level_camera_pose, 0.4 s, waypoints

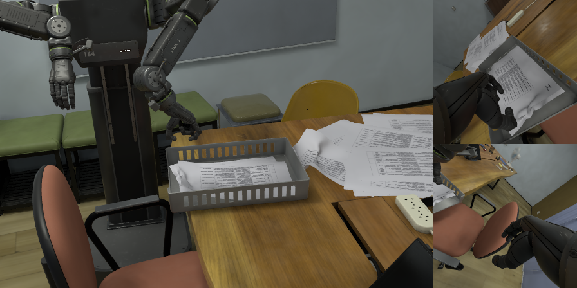R -424 516 1343, 0 100 0, 16 0 -99, 39, tips 13 13 104, 18 65 105, 3 65 105, -10 66 102, -23 68 92. L -123 630 1299, -14 99 -3, -97 -14 -19, 20, tips 14 -17 90, 14 -62 91, 6 -36 62, -8 -34 55, -18 -33 50. Camera 1536, -2 44 90, 100 5 0
R394629586500600500516500401039t500500500i500500500m500500500r500500500l500500500 L469657575486599497403486481020t500500500i500500500m500500500r500500500l500500500

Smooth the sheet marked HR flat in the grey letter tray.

R394629586500600500516500401040 L476674571498600500405498468020t500501501
